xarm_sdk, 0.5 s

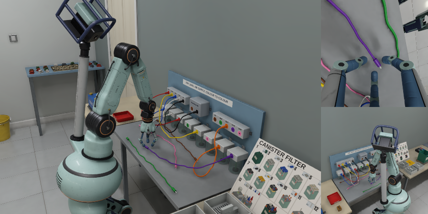R 269 75 43, 0 2 -100, -58 81 1, 40, tips 0 -28 147, 25 15 147, -24 14 147. Base. Camera -397 -1257 871, 46 81 -37, 87 -49 0
arm.set_servo_cartesian([268.9, 75.4, 43.5, 179.3, 0.6, -144.6])
arm.set_gripper_position(241)
arm.move_thumb(0.0, -27.9, 146.6)
arm.move_index(24.5, 14.5, 147.0)
arm.move_middle(-24.3, 13.9, 146.7)
base.move(0.0, 0.0, 0.0)

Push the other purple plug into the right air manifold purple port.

arm.set_servo_cartesian([273.3, 74.1, 35.0, 179.7, 0.3, -144.1])
arm.set_gripper_position(88)
arm.move_thumb(0.0, -15.3, 143.6)
arm.move_index(9.3, 5.7, 142.1)
arm.move_middle(-9.8, 5.6, 141.7)
